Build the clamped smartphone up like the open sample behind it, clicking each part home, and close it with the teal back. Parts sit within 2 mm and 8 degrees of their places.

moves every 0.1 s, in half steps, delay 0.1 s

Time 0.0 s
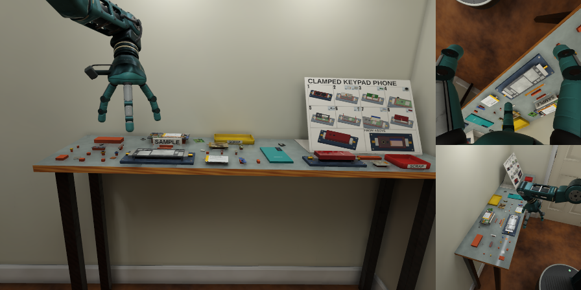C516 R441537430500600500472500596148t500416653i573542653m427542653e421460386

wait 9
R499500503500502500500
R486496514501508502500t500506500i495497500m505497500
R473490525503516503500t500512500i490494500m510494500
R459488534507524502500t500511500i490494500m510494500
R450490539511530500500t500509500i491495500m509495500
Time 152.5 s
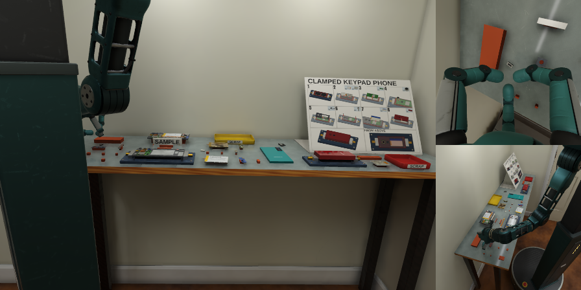C516 R390564494512590542477544413018t500483636i515509636m485508636e432519415

R500500500500500500500
hold
R500502500
R502514506
R504526511
R504532516
R504532516
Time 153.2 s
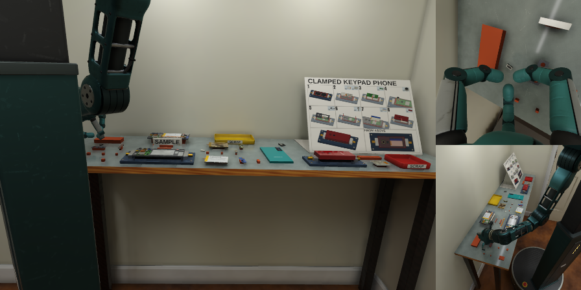C516 R390567495512590542477544413018t500483636i515509636m485508636e432519416

R505528513
R503522509
R503518508
R503516508
hold
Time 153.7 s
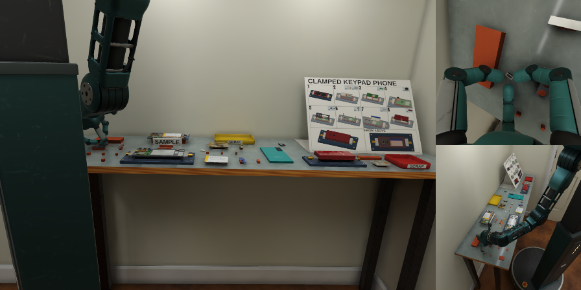C516 R391573499512590542477544413018t500483636i515509636m485508636e431518418

R499502503
Rt500503500i498499500m502499500
Rt500506500i496498500m504498500
hold
Rt500505500i496498500m504498500
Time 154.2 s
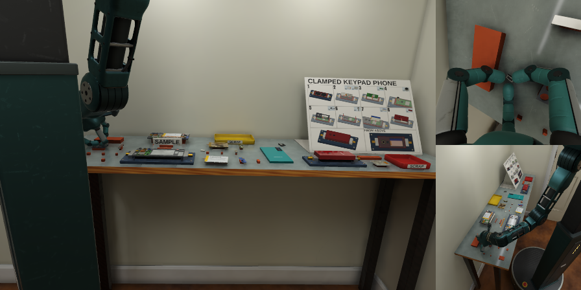C516 R391575499512590542476544413012t500487637i513507636m488507636e431518419

Rt500504500i496498500m504498500
R502500499t500504500i496498500m504498500
Rt500505500i500500499m500500499
Rt500501500i498499499m502499499
Rt500501499i496497497m504498497
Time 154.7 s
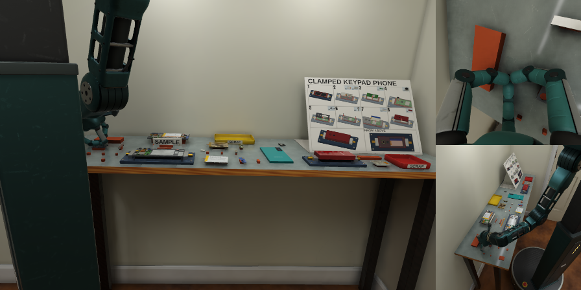C516 R391575499512590542477544413005t500493637i511506637m489506637e431518419

Rt500501498i494497497m506497497
Rt500501498i494497496m506497496
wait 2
R500498500
R500488500e500486500
R500472500e500468500
R498456501e500458500
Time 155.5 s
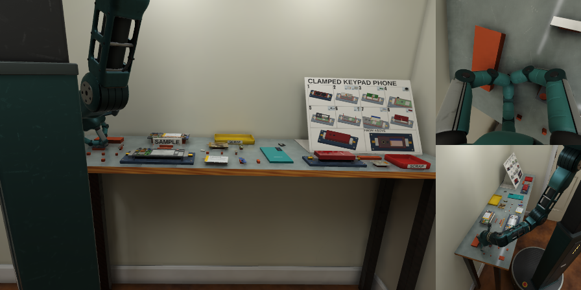C516 R392574499512590542477544413004t500494635i511506637m489506637e431517418

R500448500e502458499
R500450500e502458499
R500454500e502458499
R500458500e500458500
R500458500e500458500
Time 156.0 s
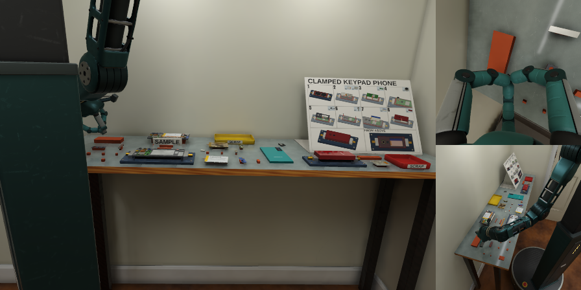C516 R391561499512590542477544413004t500494635i511506637m489506637e431506418

R500458500e500458500
R500458500e500458500
R500460500e500458500
R500462500e500458500
R500466500e500458500
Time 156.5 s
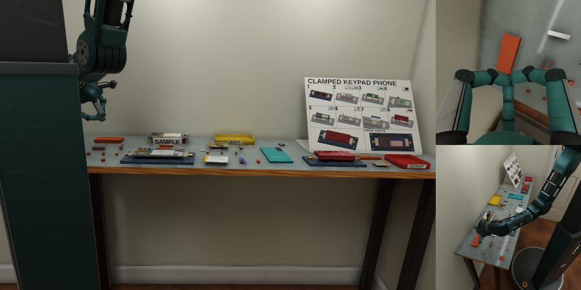C516 R391551499512590542477544413004t500494635i511506637m489506637e431495418

R500476500e498462501
hold
R500498500
hold
hold
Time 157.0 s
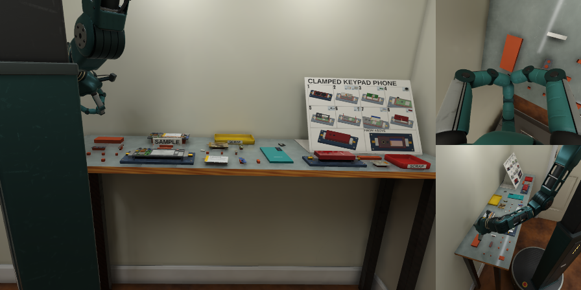C516 R391545499512590542476544413004t500494635i511506637m489506637e430488419

hold
R515504488500498500500
R531510474500494500500
R548516457500490500500
R563522445500488500500
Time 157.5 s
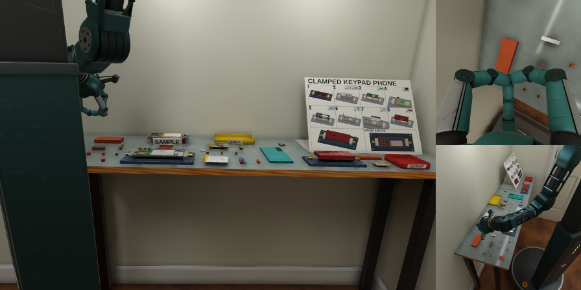C516 R395546496511590543479544413004t500494635i511506637m489506637e434490416

R574528435501486502500
R580528428500486500500
R582530427500486500500
R580530428500484500500
R580530428500484500500
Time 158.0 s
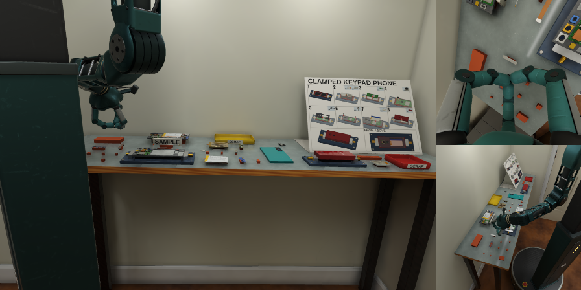C516 R415554477505590544490544411004t500494635i511506637m489506637e457495397

R579530431500486500500
R569528439500488500500
R556522450500490500500
R537522467500492500500
R520524484
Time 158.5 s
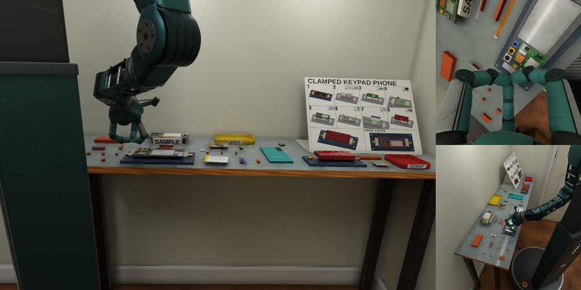C516 R432560462500590544501544410004t500494635i511506637m489506637e476491378

R506516493
hold
hold
hold
R499510503
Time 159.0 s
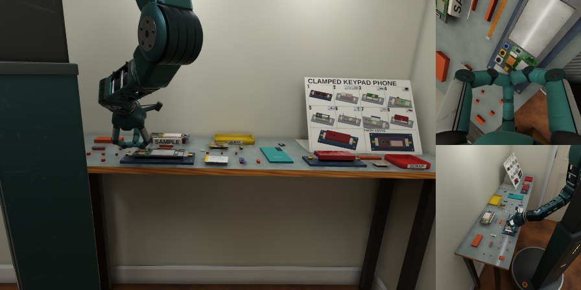C516 R435563460499590544502544410004t500494635i511506637m489506637e477490376

R499520503
R498520501
R498516501
R500512500
R500510500
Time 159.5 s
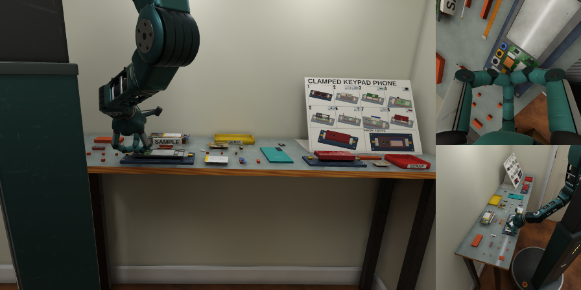C516 R434567460499590544502544410004t500494635i511506637m489506637e476491378

R500506500t500498500i496498497m504498497
Rt500493501i500500498m500500498
Rt500491502i503502499m497502499
Rt500492502
Rt500496501i504502501
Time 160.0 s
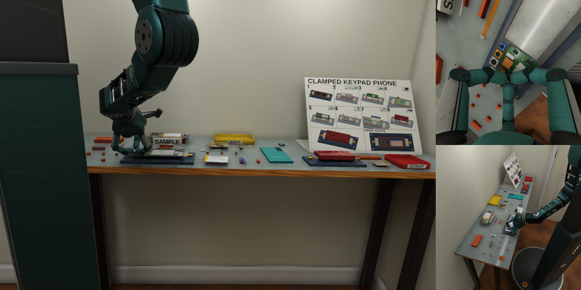C516 R435568460499590544502544410009t500488635i511506635m489507636e475491378

hold
Ri504502502
hold
Ri503502502
Ri503502503
R500500500
R500492500i504502503
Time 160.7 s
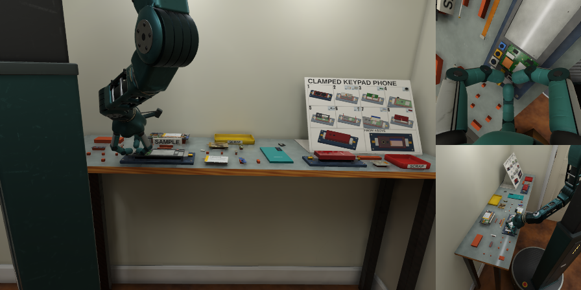C516 R434568460499590544502544410015t500484636i513507635m486508636e475491379

R502486499498502501500t500503500i500500502m502499500
R503490501488506502500t500505500i496497500m504498500
R501496502476512504500t500505500i494497499
R498498505470516507500t500505500i494497499m504498500
R497500503470518505500t500505500i495497499m504498500
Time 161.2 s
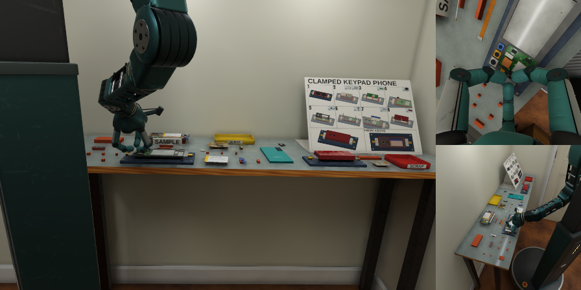C516 R435567460500593536497536407009t500488636i512507637m489506636e474491378

R499502503469518503500t500504500i495497499m504498500
R500502500468516501500t500504500i495497500m504498500
R500502500468516501500m504497500
R500502500471516502500t500503498i496498497m503498498
R500508500483510500500t500504497i495497496m504498497
